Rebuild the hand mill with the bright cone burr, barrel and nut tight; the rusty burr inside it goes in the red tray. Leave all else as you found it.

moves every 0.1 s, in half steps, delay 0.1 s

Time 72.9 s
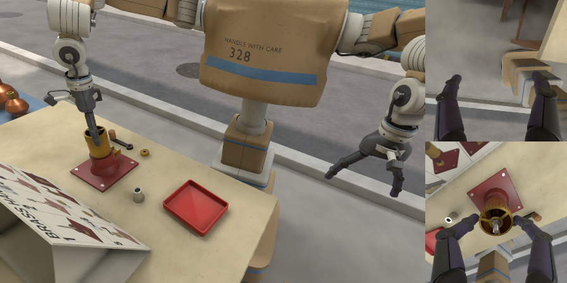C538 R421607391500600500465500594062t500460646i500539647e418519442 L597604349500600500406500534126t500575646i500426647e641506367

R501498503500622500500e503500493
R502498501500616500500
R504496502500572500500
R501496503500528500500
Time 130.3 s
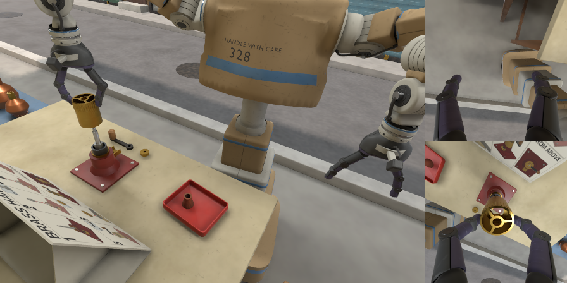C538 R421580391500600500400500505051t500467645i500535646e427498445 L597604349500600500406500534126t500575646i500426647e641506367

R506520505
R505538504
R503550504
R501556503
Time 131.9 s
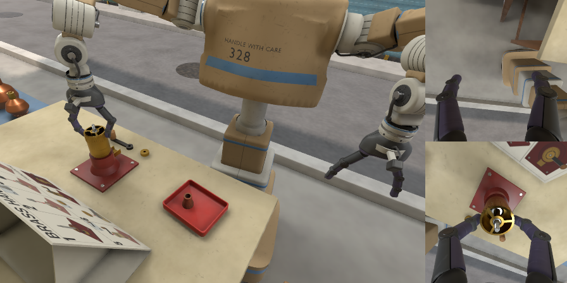C538 R421606391500600500400500505051t500467645i500535646e420514442 L597604349500600500406500534126t500575646i500426647e641506367

R501498503500546500500
R502498501500580500500
R502500501500608500500
R502500501500618500500e498514495
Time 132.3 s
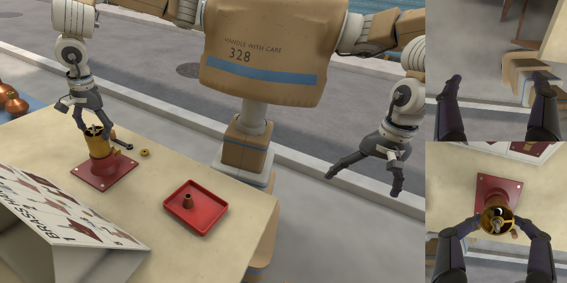C538 R422606391500600500407500537051t500467645i500535646e419516442 L597604349500600500406500534126t500575646i500426647e641506367

R500498500500624500500
R500498500500622500500
R500498500498622499500e500510496
R499498502498622499500
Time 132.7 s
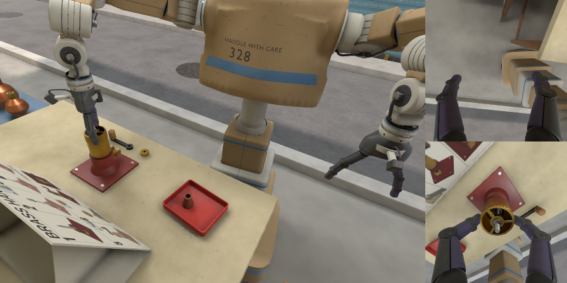C538 R421606391500600500479500598051t500467645i500535646e418519441 L597604349500600500406500534126t500575646i500426647e641506367

R499498502500622500500e503502493
R497498501500622500500
R499498502500624500500e503502495
R498498504500624500500e503500495
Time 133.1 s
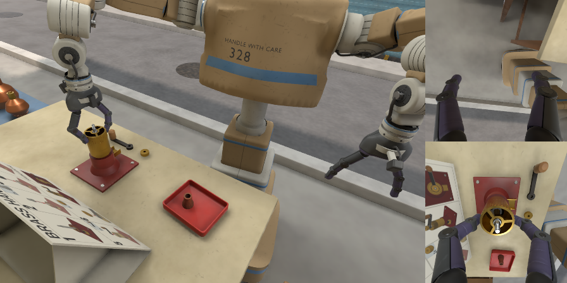C538 R421607390500600500554500584051t500467645i500535646e418520442 L598604349500600500406500534126t500575646i500426647e641506367

R498498504500624500500e503498495
R498498504500624500500e502500496
R498498504500622500500e502502496
R498498504500624500500
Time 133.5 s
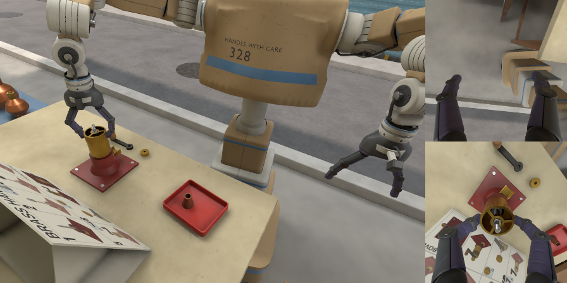C538 R421607391500600500599500512051t500467645i500535646e418520442 L598604349500600500406500534126t500575646i500426647e641506367

R500498504500624500500e502500496
R500498504500624500500
R500498504500620500500e502500496
R502498505500622500500e502500496
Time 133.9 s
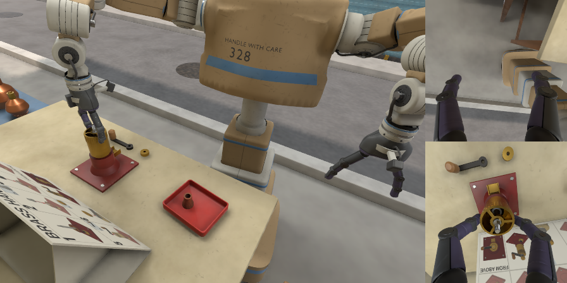C538 R421607391500600500563500423051t500467645i500535646e418520442 L598604349500600500406500534126t500575646i500426647e641506367

R502498505500624500500e503500495
R502498505500624500500e503500495
R503498504500622500500
R503498504500624500500e501510494
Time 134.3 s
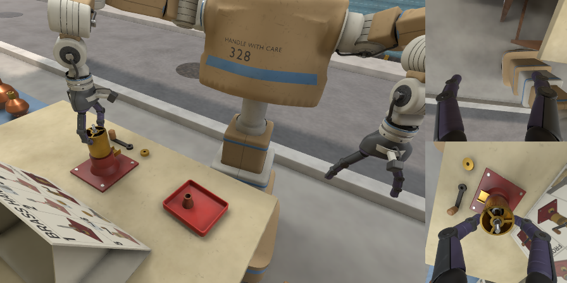C538 R421607391500600500480500402051t500467645i500535646e417520443 L598604349500600500406500534126t500575646i500426647e641506367

R503498504500616500500e503504495
R503498504500572500500
R501498503500528500500
hold
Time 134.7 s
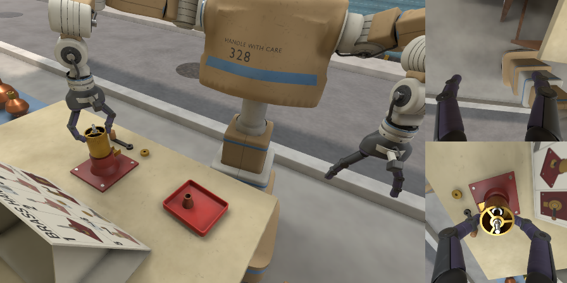C538 R421607391500600500424500435051t500467645i500535646e417521443 L598604349500600500406500534126t500575646i500426647e641506367

R500498504500500500500
hold
Rt500517496i500473493
R499498502t500506499i500491499
R498496499500496500500t500499500i500501500
R500496500500484500500t500497500i500503500
R500498500500466500500t500497500i500505500
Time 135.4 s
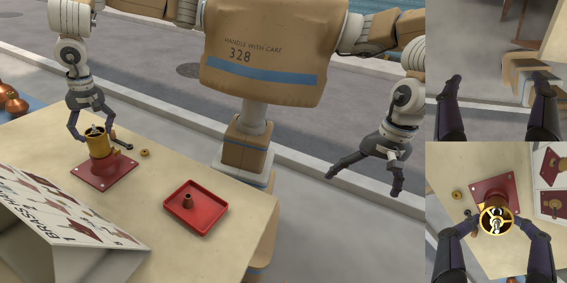C538 R421607391500600500425500434054t500465646i500536646e417521442 L598604349500600500406500534126t500575646i500426647e641506367

R502498501500430500500e505490494
R501498503500400500500i500501500
R502496501500384500500t500498500
R502496501500384500500e510482494
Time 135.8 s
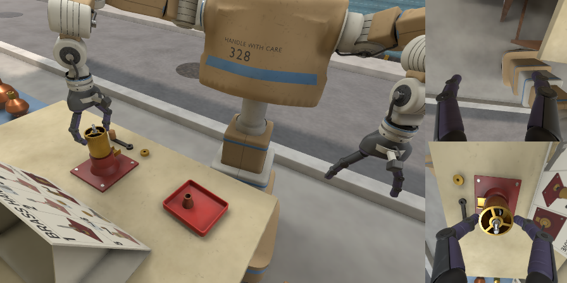C538 R421607391500600500462500407061t500463646i500540646e418519442 L597604349500600500406500534126t500575646i500426647e641506367

R501496503500384500500
R501496503500380500500
R501498503500380500500
R501498503500382500500t500499500
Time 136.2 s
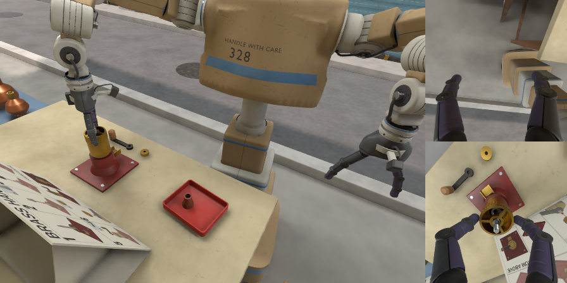C538 R421607391500600500545500411062t500461646i500539646e419516442 L597604349500600500406500534126t500575646i500426647e641506367

R502498501500382500500e500506496
R502496501500382500500
R501498503500382500500
R501498503500382500500e502502496
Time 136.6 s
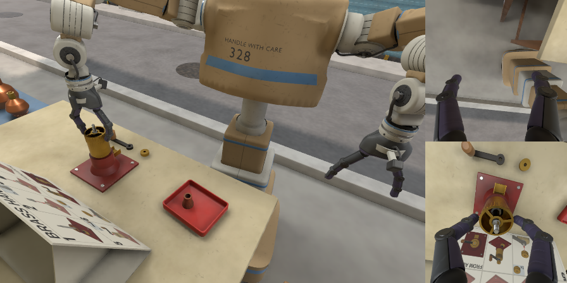C538 R421607391500600500597500476063t500460646i500539646e419516441 L597604349500600500406500534126t500575646i500426647e641506367

R503496504500380500500
R501496503500384500500e499508497
R502496501498384499500
R501498503500382500500
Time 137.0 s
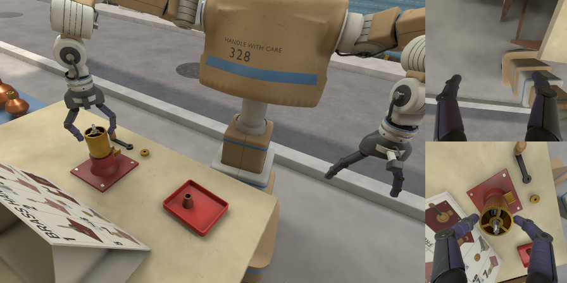C538 R421607391500600500582500557063t500460646i500539646e419516441 L597604349500600500406500534126t500575646i500426647e641506367

R501498503499382502500
R501498503499380502500e500506496
R501496503500382500500
R501498503500384500500e502502496
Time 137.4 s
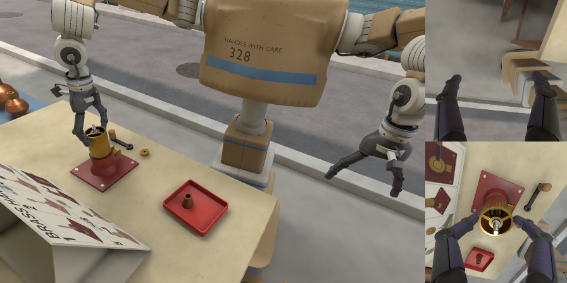C538 R421607391500600500510500600063t500460646i500539646e419516441 L598604349500600500406500534126t500575646i500426647e641506367

R502498501500382500500
R501498503500380500500e500508496
R501496503498382499500
R501498503498382499500
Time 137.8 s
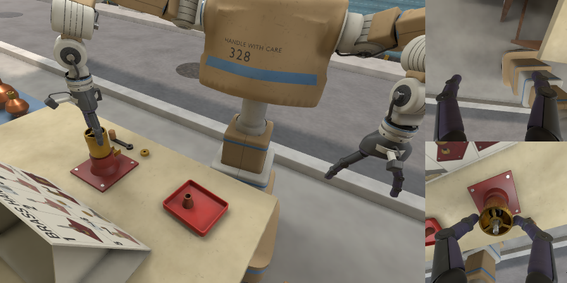C538 R421607391500600500431500573063t500460646i500539646e419516441 L597604349500600500406500534126t500575646i500426647e641506367

R502496501500382500500
R502496501500390500500e506496492
R502496501500428500500
R501498503500472500500
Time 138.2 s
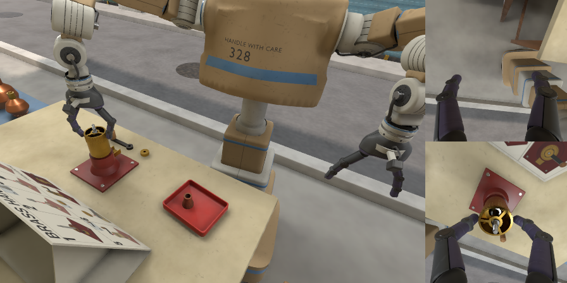C538 R421607391500600500400500498063t500460646i500539646e420515441 L597604349500600500406500534126t500575646i500426647e641506367

hold
hold
Rt500505500i500495500
hold
Rt500505500i500495500
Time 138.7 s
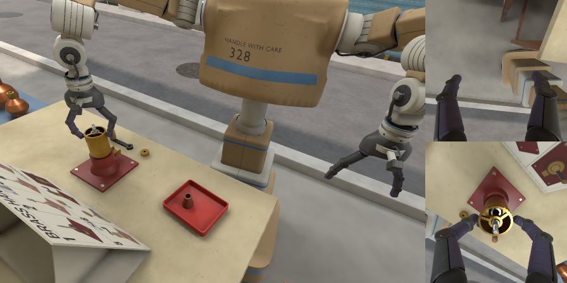C538 R421607391500600500401500486061t500461646i500538646e420515441 L597604349500600500406500534126t500575646i500426647e641506367

Rt500499500i500495500
Rt500504500i500494500
Rt500513498i500481496
Rt500522495i500471491
Rt500523494i500468490
R503496504500508500500t500525493i500467489
R501496503500548500500
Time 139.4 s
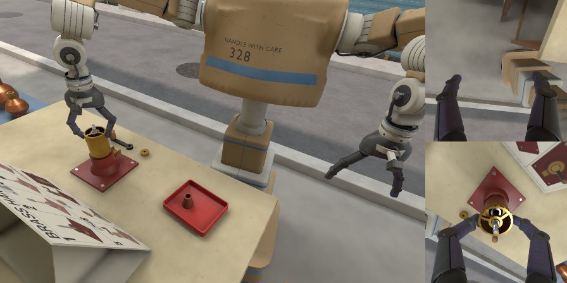C538 R421607391500600500401500486051t500465646i500533646e420515441 L597604349500600500406500534126t500575646i500426647e641506367

R501496503500594500500
R501496503500620500500
R501498503500622500500
R501496503500622500500
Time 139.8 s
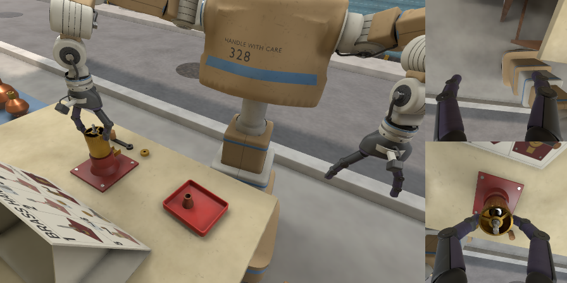C538 R421607391500600500409500541051t500465646i500533646e419517442 L597604349500600500406500534126t500575646i500426647e641506367

R501496503499624502500
R501498503500624500500e503502495
R501496503500626500500
R501496503500622500500e504500493
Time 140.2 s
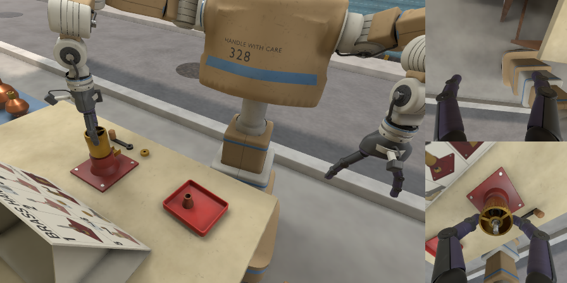C538 R421607391500600500464500593051t500465646i500533646e418520442 L597604349500600500406500534126t500575646i500426647e641506367

R501498503500624500500
R501496503500624500500e504500491
R501496503500626500500e506494492
R501496503500626500500
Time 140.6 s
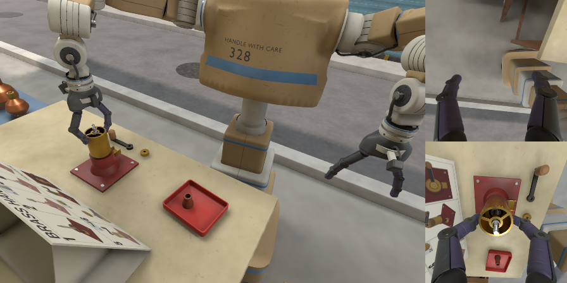C538 R421607391500600500559500581051t500466646i500533646e418520442 L598604349500600500406500534126t500575646i500426647e641506367

R499496502500622500500e504502493
R499496502500624500500
R501496503500624500500e503500495
R501498503500626500500e505494494
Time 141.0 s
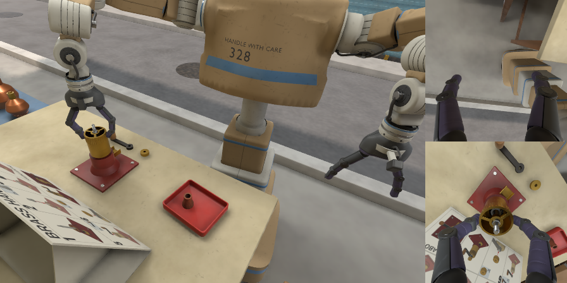C538 R421607391500600500599500517051t500466646i500534646e418520442 L597604349500600500406500534126t500575646i500426647e641506367

R501498503500624500500
R501496503500622500500e503502495
R501496503500624500500
R501498503500622500500e503500495
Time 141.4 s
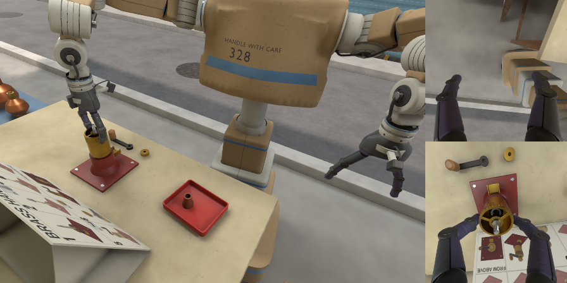C538 R421607391500600500566500425051t500466646i500534646e418520442 L597604349500600500406500534126t500575646i500426647e641506367

R501498503500624500500e502500496
R501496503500624500500e505494494
R501496503500626500500
R501496503500622500500e502502496
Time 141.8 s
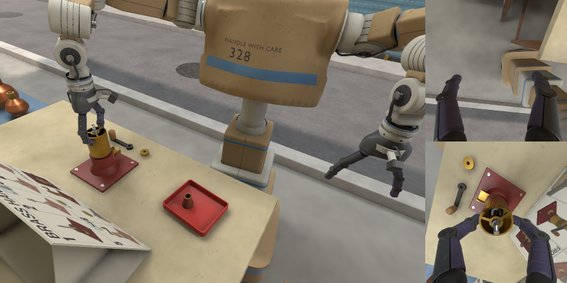C538 R421607391500600500494500400051t500466646i500534646e418520442 L598604349500600500406500534126t500575646i500426647e641506367

R501498503500616500500
R501496503500574500500
R501496503500528500500
hold
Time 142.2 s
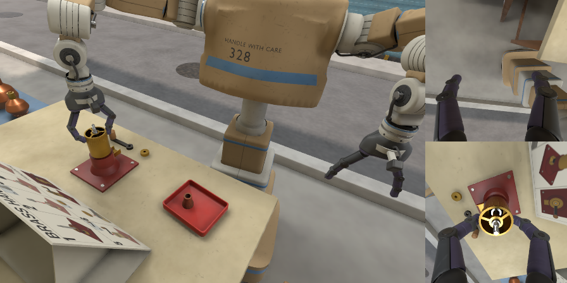C538 R421607391500600500420500440051t500466646i500534646e418521442 L597604349500600500406500534126t500575646i500426647e641506367

hold
Rt500517496i500474493
R501496503500496500500t500506499i500491499
R501496503500484500500t500499500i500501500
R501498503500464500500t500497500i500503500
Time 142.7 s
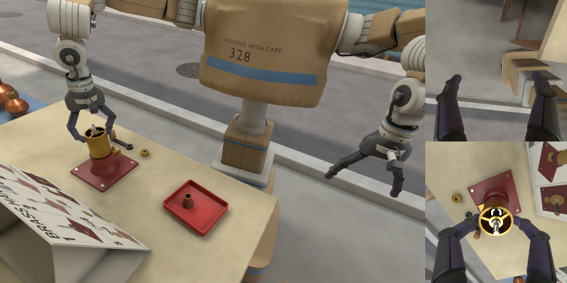C538 R421607391500600500419500441052t500465646i500534646e418521442 L597604349500600500406500534126t500575646i500426647e641506367

R501498503498430499500t500496500i500505500
R501498503498400499500
R501496503500382500500e508484493
R502496501500378500500
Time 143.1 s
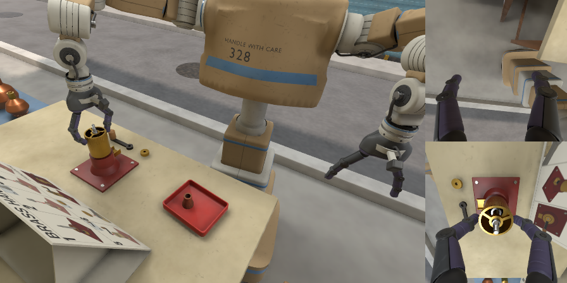C538 R421607391500600500454500411060t500461646i500538647e418520442 L597604349500600500406500534126t500575646i500426647e641506367

R502496501500380500500
R501498503500378500500e511482492
R501496503500380500500e508488493
R501496503500382500500
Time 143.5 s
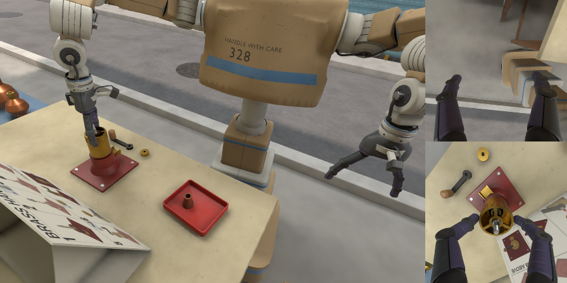C538 R421607391500600500540500408062t500461646i500539647e419517442 L597604349500600500406500534126t500575646i500426647e641506367

R501498503500380500500e502502496
R502498501500380500500
R502498501500378500500e500506496
R502496501497378501500
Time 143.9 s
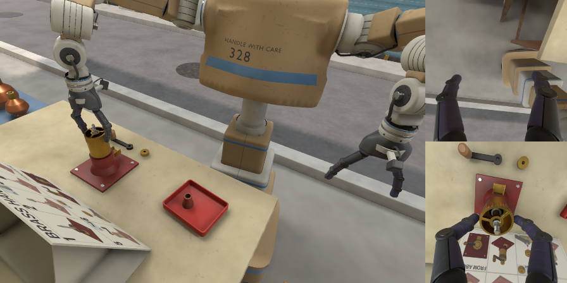C538 R421607391500600500595500470062t500461646i500539647e420516441 L597604349500600500406500534126t500575646i500426647e641506367

R503498504500382500500
R503498504500382500500e503502495
R501498503500382500500
R501498503500378500500e499508497
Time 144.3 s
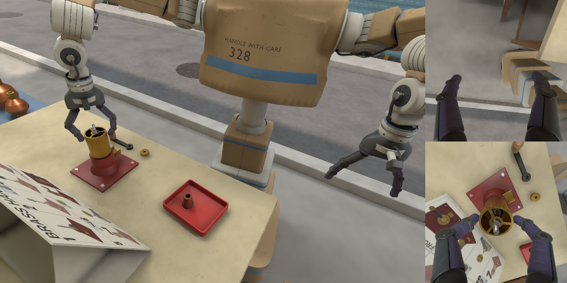C538 R421607391500600500585500553062t500461646i500539647e419516441 L597604349500600500406500534126t500575646i500426647e641506367

R501496503499378502500
R501498503500380500500e501502498
R501496503500378500500
R501496503500380500500e502502496
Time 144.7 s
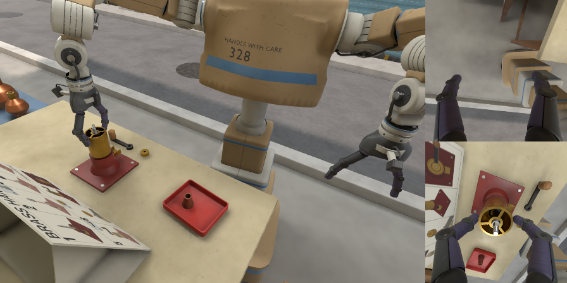C538 R421607391500600500513500599062t500461646i500539647e419516441 L597604349500600500406500534126t500575646i500426647e641506367

R502496501498380499500
R501498503500380500500
R501498503500378500500e503502495
R502496501500380500500
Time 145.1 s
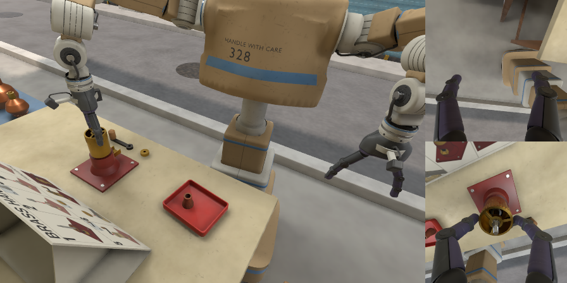C538 R421607391500600500433500574062t500461646i500539647e420515441 L597604349500600500406500534126t500575646i500426647e641506367

R501498503498380499500
R501496503498388499500
R501496503500428500500
hold
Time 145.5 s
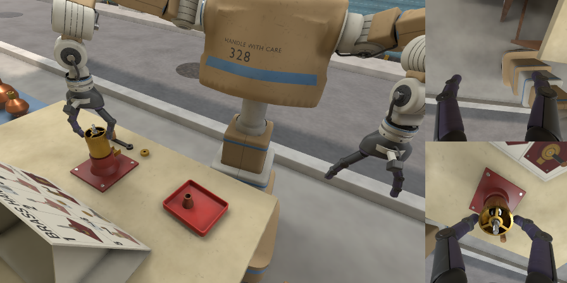C538 R421607391500600500400500498062t500461646i500539647e420515442 L597604349500600500406500534126t500575646i500426647e641506367

hold
hold
Rt500505500i500495500
R501498503
Rt500505500i500495500
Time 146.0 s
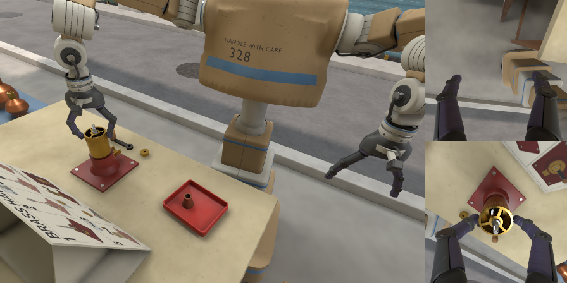C538 R421607391500600500401500486058t500463646i500537647e420514441 L597604349500600500406500534126t500575646i500426647e641506367

Rt500499500i500499500
Rt500508499i500488498
Rt500517496i500475494
R501498503500508500500t500524493i500467489
R501498503500548500500
R501496503500594500500t500524493i500467489
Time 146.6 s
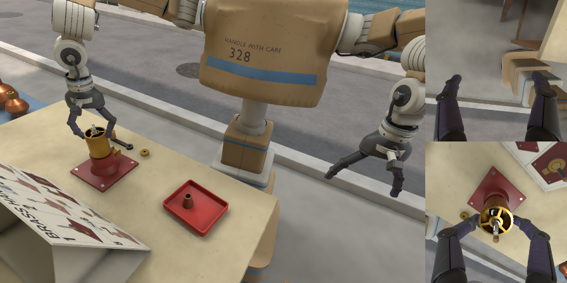C538 R421607391500600500400500492052t500465646i500534646e420514441 L597604349500600500406500534126t500575646i500426647e641506367

R501496503500618500500t500524494
R501496503499622502500
R501496503499624502500
R501496503500624500500
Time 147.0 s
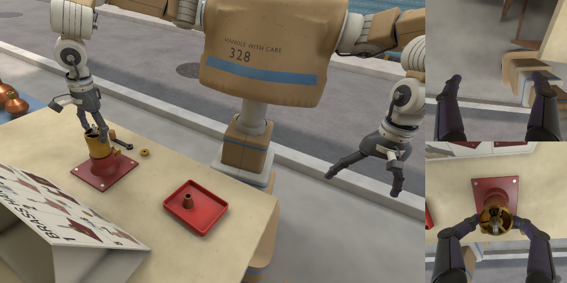C538 R421607391500600500427500568052t500465646i500534646e419518442 L597604349500600500406500534126t500575646i500426647e641506367

R499496502500624500500e501508494
R499498502500622500500
R501496503500622500500e504502493
R499496502500624500500
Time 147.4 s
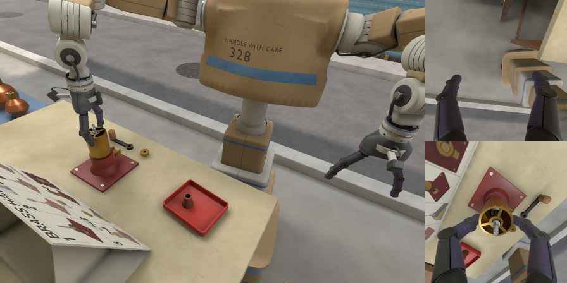C538 R421607391500600500507500600052t500466646i500534646e418520442 L598604349500600500406500534126t500575646i500426647e641506367

R499496502500624500500e503500495
R501496503500622500500e504500493
R501498503500624500500
R501498503500626500500e504500493
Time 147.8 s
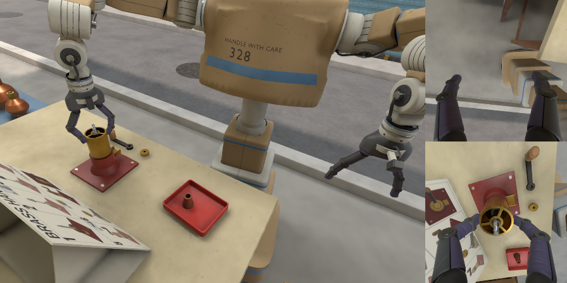C538 R421607391500600500582500557052t500466646i500534646e418520442 L598604349500600500406500534126t500575646i500426647e641506367

R501496503500622500500
R501496503500622500500e505494494
R501498503501622498500
R501496503500624500500e505494494
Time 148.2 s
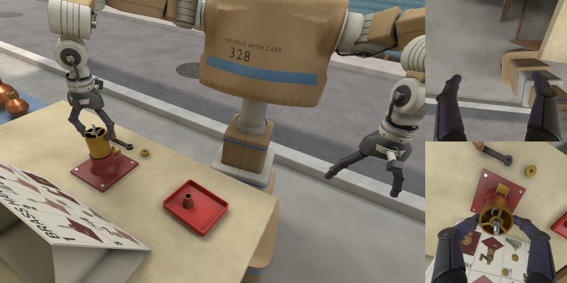C538 R421608391500600500596500472052t500466646i500534646e418521442 L597604349500600500406500534126t500575646i500426647e641506367

R501496503500622500500
R501496503500622500500e503502495
R501498503498624499500e502500496
R501496503500624500500
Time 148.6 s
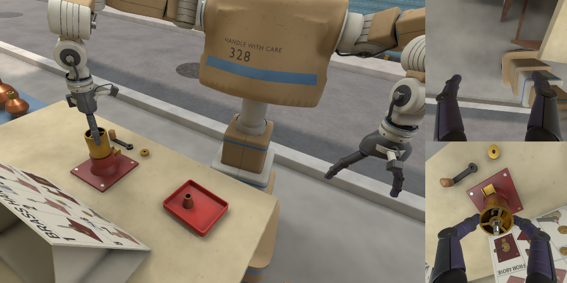C538 R421608391500600500539500408052t500466646i500534646e418521442 L597604349500600500406500534126t500575646i500426647e641506367

R501496503500624500500e502500496
R501498503500624500500e502500496
R501496503498624499500
R501496503500614500500
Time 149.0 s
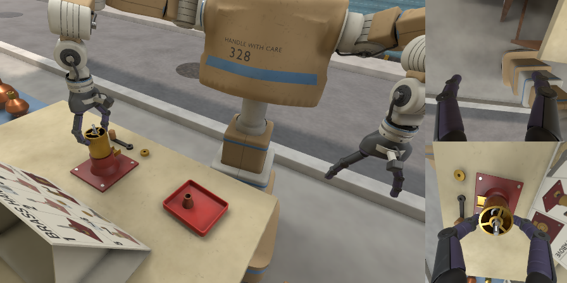C538 R421608391500600500453500412052t500466646i500534646e418520442 L598604349500600500406500534126t500575646i500426647e641506367

R501496503500574500500
hold
hold
hold
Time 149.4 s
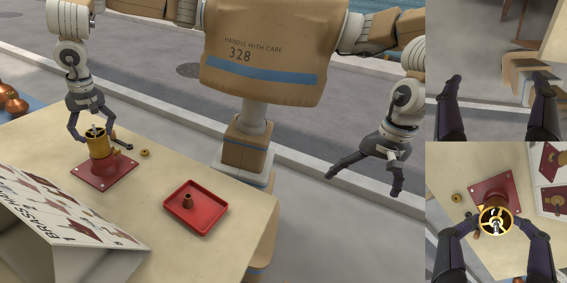C538 R421608391500600500420500440052t500466646i500534646e417523442 L597604349500600500406500534126t500575646i500426647e641506367

Rt500512497i500482496
R501496503500498500500t500499500i500499500e505492494
R501496503500484500500t500498500i500502500
R502496501500464500500t500496500i500504500
R502498501500430500500t500497500i500504500
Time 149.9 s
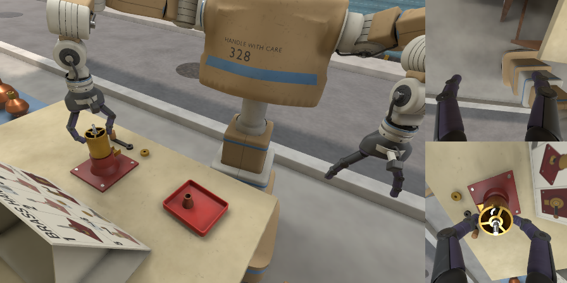C538 R421608391500600500424500435056t500463646i500536647e417522442 L597604349500600500406500534126t500575646i500426647e641506367

R502498501500398500500
R501498503500384500500e506486496
R501496503498380499500
R501496503498380499500
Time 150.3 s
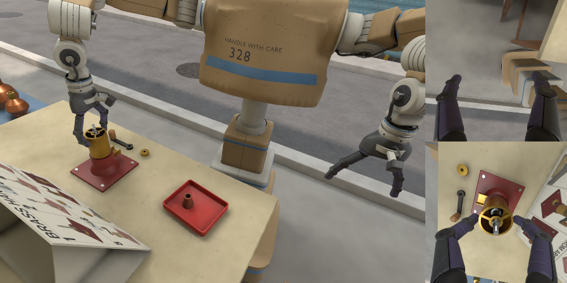C538 R421608391500600500475500403062t500461646i500539647e418520442 L597604349500600500406500534126t500575646i500426647e641506367

R503498504500382500500e508486493
R502498501499380502500
R502496501499382502500
R501496503500380500500e503500495
